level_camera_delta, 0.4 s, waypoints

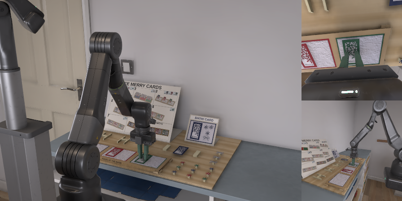R -46 720 1435, 0 100 0, 89 0 -45, 18. Base. Camera 756, 0 30 95, 100 2 0

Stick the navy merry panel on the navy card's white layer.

R539479519500500500546 B500500500
